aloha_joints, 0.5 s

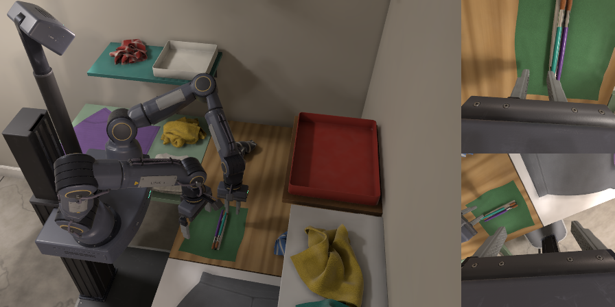R joints 0 22 21 104 -29 66 57, 423 -143 1061, 0 0 -100, -37 -93 0, 110. L joints 21 66 40 94 -69 53 -38, 491 95 831, -1 -14 -99, -100 6 0, 30. Torso joints 568. Base. Camera 681 -927 2154, -13 70 -70, 99 16 -2
[0.366, 1.148, 0.698, 1.646, -1.197, 0.926, -0.671, 0.27, -0.002, 0.391, 0.373, 1.814, -0.515, 1.148, 0.999, 1.00, 0.568, 0.000, 0.000, 0.000]

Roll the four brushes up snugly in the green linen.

[0.353, 1.149, 0.685, 1.632, -1.202, 0.942, -0.670, 0.27, 0.025, 0.486, 0.408, 1.810, -0.584, 1.085, 0.720, 0.77, 0.568, 0.000, 0.000, 0.000]
